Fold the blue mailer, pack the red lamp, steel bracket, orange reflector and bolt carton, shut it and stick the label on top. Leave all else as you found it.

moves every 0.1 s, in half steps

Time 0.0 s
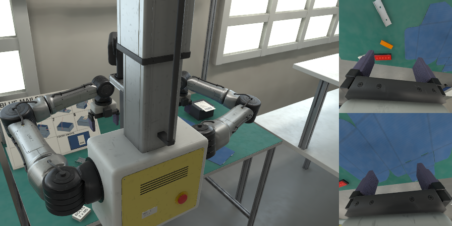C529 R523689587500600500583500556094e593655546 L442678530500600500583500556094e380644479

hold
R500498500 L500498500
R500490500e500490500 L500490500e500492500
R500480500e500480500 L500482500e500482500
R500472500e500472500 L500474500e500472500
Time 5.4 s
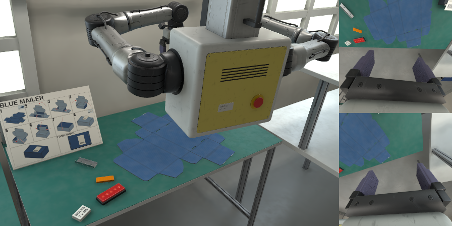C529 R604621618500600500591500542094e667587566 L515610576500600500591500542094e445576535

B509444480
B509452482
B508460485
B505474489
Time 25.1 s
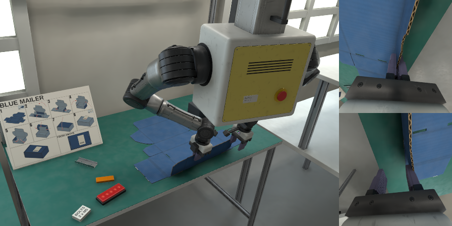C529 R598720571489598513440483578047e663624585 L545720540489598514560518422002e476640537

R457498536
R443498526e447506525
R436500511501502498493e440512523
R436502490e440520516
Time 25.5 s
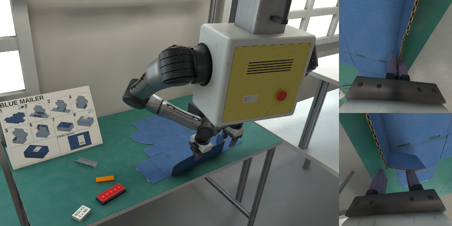C529 R586719574489598514440482578047e654624589 L545720540490599513560516422002e476640537

R440502474499502498476 L500500500502502501500
R452504465
R464500463499500498464
R476502463 L501500502
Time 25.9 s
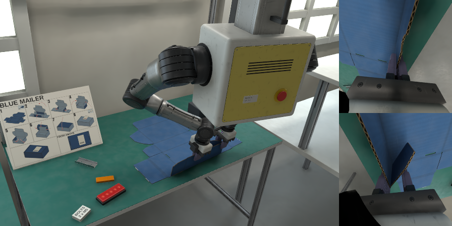C529 R577720567490599514441483579024e645630590 L545720540489598514560518422002e476640537

R482502468501500502480 L502500501500500500510
R488500481 L502500501500502500500
L502494499500504500526
R494498495 L500466494
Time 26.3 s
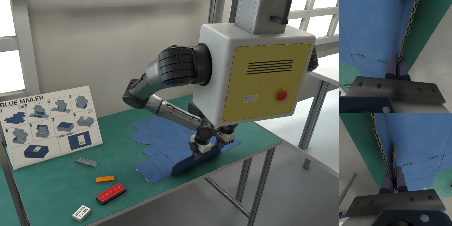C529 R575720564489598514441482579009e643632589 L545719540489598514560518422008e476640537

L497438478499502498534e483474514
L480444456
L464466436500500500521
L450488419
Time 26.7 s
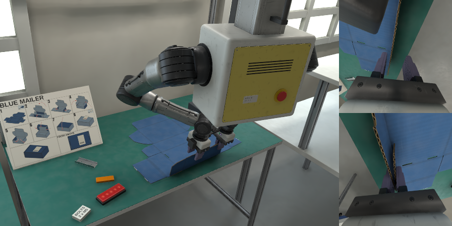C529 R575720564489598514441482579009e643633589 L540709529490598514559518421043e470637536

L443500411498500501508e444518442
L441506409e434532414
L445506414e435534403
L464504444e459520433
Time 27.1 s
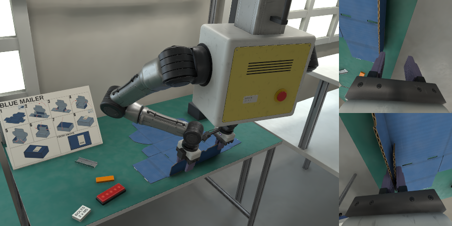C529 R575720564489598514441482579009e643633589 L528710511490599513559517421048e456642520

L488500481
hold
hold
hold
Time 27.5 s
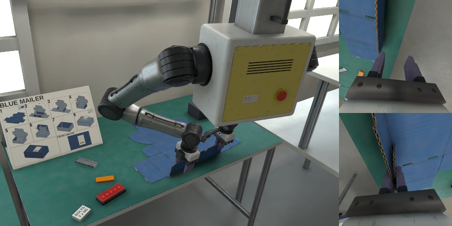C529 R575720564489598514441482579009e643632589 L528710510490599513559517421048e455643517

L492534502e495516470
L484564509e493524456
L476558518500498500500e490510474
L473532533
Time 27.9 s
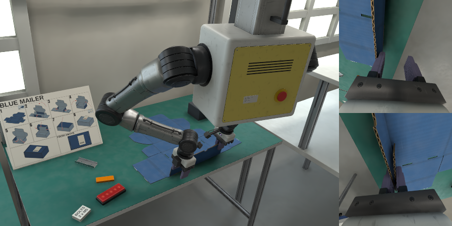C529 R575720564489598514441482579009e643633589 L524720513489599513560517422048e453646511

L473508548
L480498556
L494498562
L511498564500500500492
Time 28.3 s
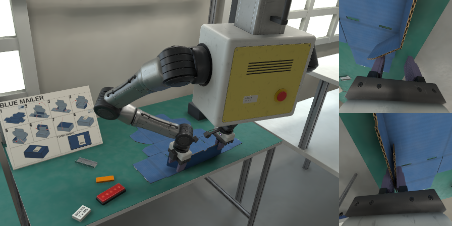C529 R575720564490599514441483579009e642632589 L522719525490598514560518422048e451641514

R501500502500498500500 L530500558e532496543
L544502547498500501475
L548502535
L549502523498500501467
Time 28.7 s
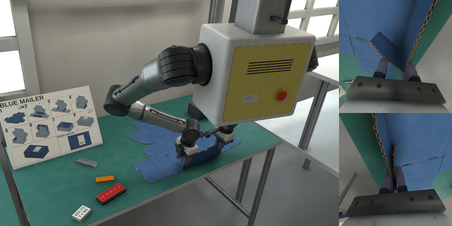C529 R575720564490599514441483579009e642632589 L530719534489598514560517422030e459642522

L541502512500500500500
L536502508
L520500504
hold
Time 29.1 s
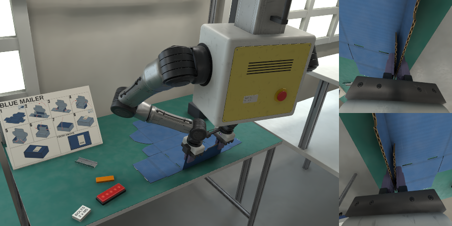C529 R575720564489598514441483579009e642632589 L536720535489598514560518422010e465645525

hold
L499500498500500500497
L500500500500500500506
hold
hold
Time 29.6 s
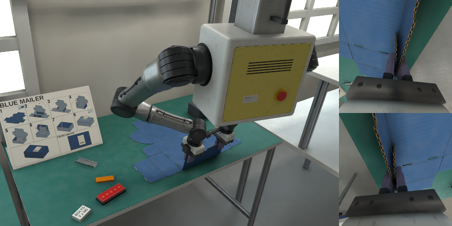C529 R575720564489598514441483579009e642632589 L536720535489598514560518422009e465645525

hold
hold
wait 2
R499500498500500500540 L500500500500500500540
R495498497500500500540 L498500501500500500540
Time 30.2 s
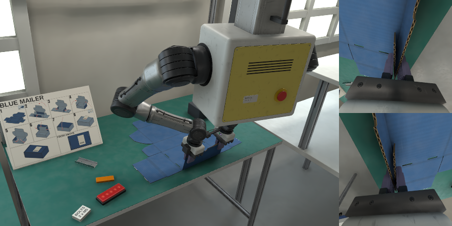C529 R575720564489598514441482579009e642632589 L536719535489598514560518422018e465645525

R489498499500498500540 L498500501500500500540
R489498504500498500540 L497500503500500500540
R492498507500500500540 L496498507500500500540
R492498509500500500540 L493498511500500500539
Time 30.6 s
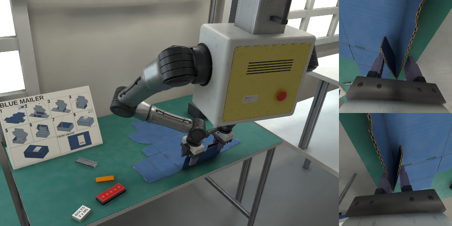C529 R573719565489598514441482578025e641632590 L535719536489598514560518422054e464644525

R491498511500500500540 L491498511
R490498514500500500540 L489498512
R491498513500500500540 L490496514
R491498511 L491496513
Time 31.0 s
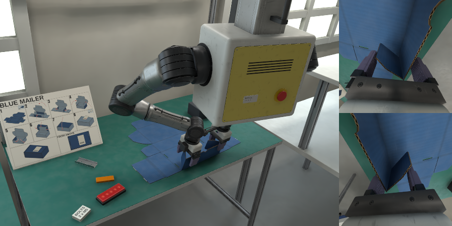C529 R571719567489598514440482578057e640632590 L533719538489598514560518422084e463643525

R489498512 L491498513
R490496514 L491498513e494488508
R491496513500500500515 L491498513500500500506
R495498510 L494498508
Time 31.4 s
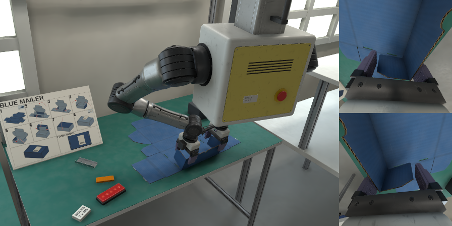C529 R569718570489598514440482578090e638631591 L531718541489598514559518422084e462641527

hold
hold
hold
hold
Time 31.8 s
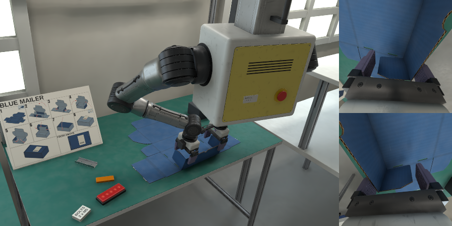C529 R569718570489598514440482578090e638631591 L531718541489598514560518422090e461640526

hold
R503462495500502500497 L498462494500498500497
R505428496498508501491e518462518 L495428489499492498491
R507430517494532500500 L480430496498468494500
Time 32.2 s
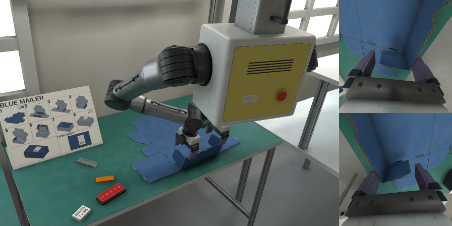C529 R569709570490599513445483581083e640627593 L530709540490599513564517425090e459638527

R507458536490556501486 L461458503499444490484
R505482551486578502500 L445482506498422488500e448496445
R504494560484592501494 L438494511497408484477e447498435
R504498568484598501500 L434498516497402484500e449500428
